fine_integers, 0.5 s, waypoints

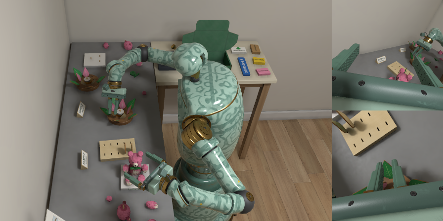R 490 -34 112, 2 52 -85, 99 -13 -6, 18. L 329 423 291, 80 -59 -8, -59 -81 5, 110. Base. Camera 276 1243 1363, -3 -72 -69, -100 -3 7
49008,-3353,11209,-20420,-17547,-5198,1790,32904,42349,29149,19347,-5792,17574,11000,0,0,0

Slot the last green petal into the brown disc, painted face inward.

41530,12624,10195,-16908,-20499,-4864,1790,32895,42366,29144,19338,-5790,17574,11000,8,0,3
